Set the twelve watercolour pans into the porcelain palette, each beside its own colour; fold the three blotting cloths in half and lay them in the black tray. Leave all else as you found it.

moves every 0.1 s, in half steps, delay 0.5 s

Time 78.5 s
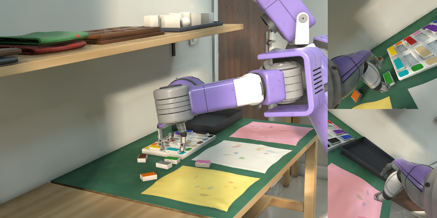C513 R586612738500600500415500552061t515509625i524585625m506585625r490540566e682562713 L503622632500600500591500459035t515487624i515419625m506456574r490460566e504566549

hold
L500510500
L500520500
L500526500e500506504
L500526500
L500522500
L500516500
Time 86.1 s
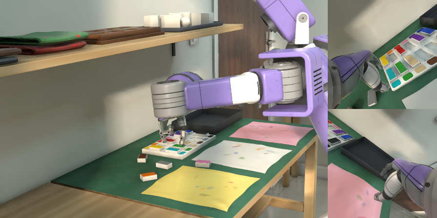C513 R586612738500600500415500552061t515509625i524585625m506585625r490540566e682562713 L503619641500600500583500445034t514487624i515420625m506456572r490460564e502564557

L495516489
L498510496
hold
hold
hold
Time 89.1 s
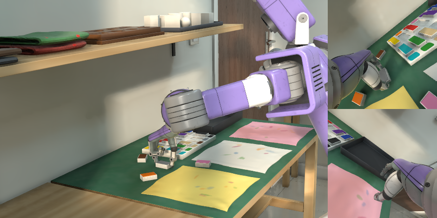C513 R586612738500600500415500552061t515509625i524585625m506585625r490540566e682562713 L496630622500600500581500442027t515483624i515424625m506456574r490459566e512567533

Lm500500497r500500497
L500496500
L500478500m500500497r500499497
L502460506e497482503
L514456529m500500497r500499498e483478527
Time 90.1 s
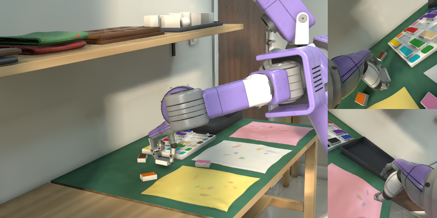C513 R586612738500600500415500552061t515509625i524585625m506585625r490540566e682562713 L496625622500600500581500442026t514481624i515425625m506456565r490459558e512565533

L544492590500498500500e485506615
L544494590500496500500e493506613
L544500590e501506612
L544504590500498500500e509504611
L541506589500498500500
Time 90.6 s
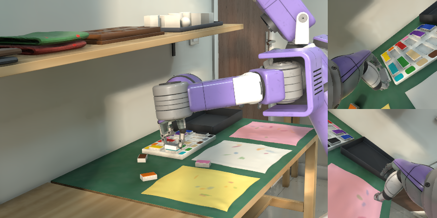C513 R586612738500600500415500552061t515509625i524585625m506585625r490540566e682562713 L505619641500600500582500443026t514481624i515425625m506455563r490457556e503564554

L544506590501496502500
L543508588
L542510586e536508591
L526518557502498499500e526508558
L514526529
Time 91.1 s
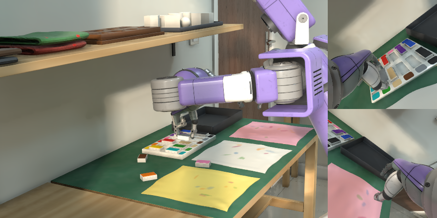C513 R586612738500600500415500552061t515509625i524585625m506585625r490540566e681562713 L516619664500600500584499445026t514481624i515425625m506455563r490457556e502565583

L502524506
hold
L500504500
L500502500
hold
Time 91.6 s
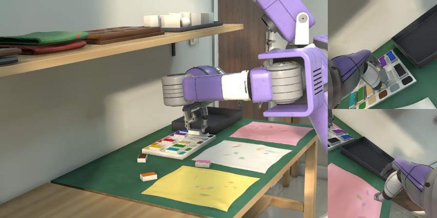C513 R587612738500600500415500552061t515509625i524585625m506585625r490540566e682562713 L527621685500600500585500447026t514481624i515425625m506455563r490457556e509568607

hold
hold
hold
hold
L502502499
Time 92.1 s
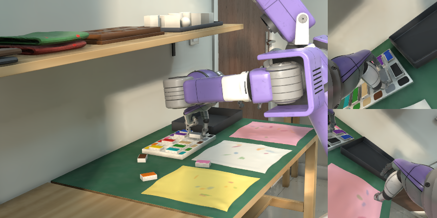C513 R586612738500600500415500552061t515509625i524585625m506585625r490540566e682562713 L527625686500600500585500448026t514481624i515425625m506455563r490457556e510570607

L502504499
L502506499
L501508502
hold
L500504500
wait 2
L500500500
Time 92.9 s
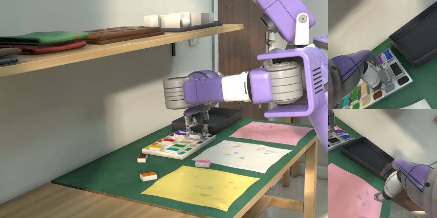C513 R586612738500600500415500552061t515509625i524585625m506585625r490540566e682562713 L527625686500600500585500448026t514481624i515425625m506455563r490457556e510570607

hold
Lt501491499i501509499
Lt500497500i500503500
Lt500501500i500499500
Lt500501500i500499500
Lt500502500i500498500
Lt500502500i500498500
Lt500504500i500497500
Lt500503500m500501502r500501502
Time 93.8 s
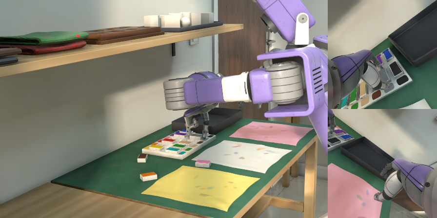C513 R586612738500600500415500552061t515509625i524585625m506585625r490540566e682562713 L527626686500600500585500448027t514482624i515425625m506455563r490457556e510571607

Lm500501506r500501505
Lm500502507r500501505
Lt501500500m500501507r500501506
Lm500500506r500501505
Lr500501505
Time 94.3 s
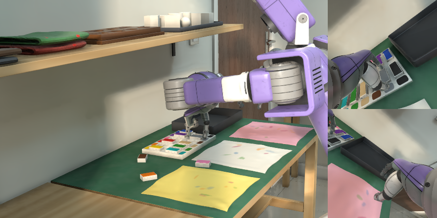C513 R586612738500600500415500552061t515509625i524585625m506585625r490540566e682562713 L527626686500600500585500448032t514486624i515421625m506455563r490457556e510571607

hold
hold
L500482500
L497464497
L482460484500510500500
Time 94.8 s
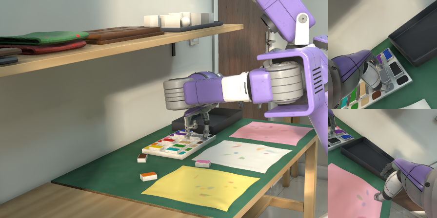C513 R586612738500600500415500552061t515509625i524585625m506585625r490540566e682562713 L527626686500600500585500448033t515487624i515421625m506457573r490460564e510571607

L467472468498522501500e473474444
L454484456500530500500e467478421
L450492453500534500500i501499500e470486411
L447496451500536500500e474490407
L447496451500536500500i500499500
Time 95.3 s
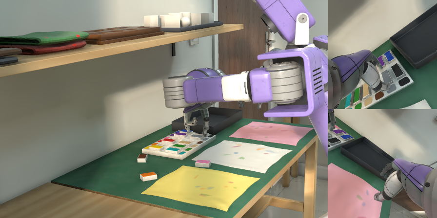C513 R586612738500600500415500552061t515509625i524585625m506585625r490540566e682562713 L527622686500600500585500447033t515487624i515421625m506457574r490460566e510569607

L447498451499534498500
L447496451499534498500t500501500
L447498451500534500500
L447498451500536500500e502486421
L447502451500536500500
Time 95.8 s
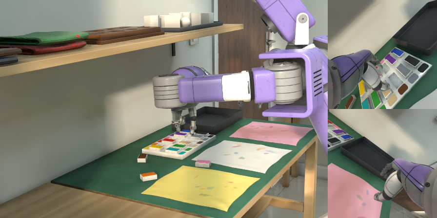C513 R586612738500600500415500552061t515509625i524585625m506585625r490540566e682563713 L515619674499600500567500425033t515487624i515420625m506457574r490460566e503565588

L445502451500534500500
L447506451500534500500
L447504451500536500500
L447504451500536500500
L447504451500536500500
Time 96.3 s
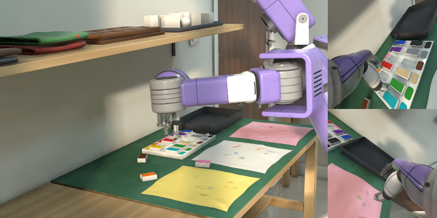C513 R586612738500600500415500552061t515509625i524585625m506585625r490540566e682563713 L501618661500600500540500409034t515487624i515420625m506457574r490460566e501563566

L447504451500536500500
L450506453500534500500
L465512467500524500500
L482520482500514500500
L493518494
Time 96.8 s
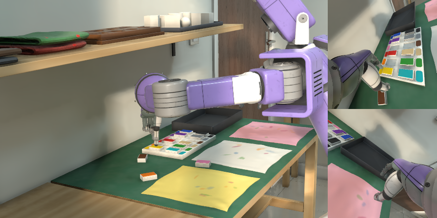C513 R586612738500600500415500552061t515509625i524585625m506585625r490540566e682562713 L487619649500600500511500401034t515487624i515420625m506457574r490460566e503563553

L497510499498502501500
L500504500e499494503
L500502500e500494500
Le500498500
hold
